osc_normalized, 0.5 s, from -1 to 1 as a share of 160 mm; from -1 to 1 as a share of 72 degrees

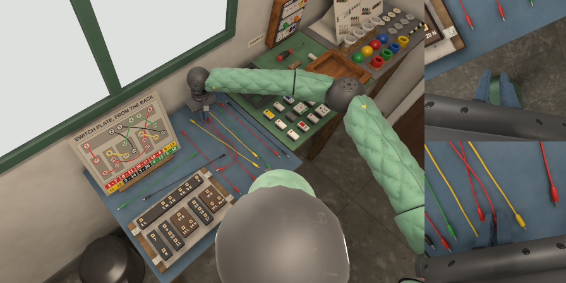R 954 -215 22, -14 3 -99, 20 98 0, 7. L 499 -112 112, 20 -15 -97, -60 -80 0, 17. Base. Camera 394 245 1028, 38 -35 -86, -66 -75 2

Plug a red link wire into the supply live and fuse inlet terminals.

[0.001, -0.001, -0.049, 0.000, 0.000, 0.000, 1.00, -0.002, 0.000, 0.001, 0.000, 0.000, 0.000, 0.70, 0.000, 0.000, 0.000]
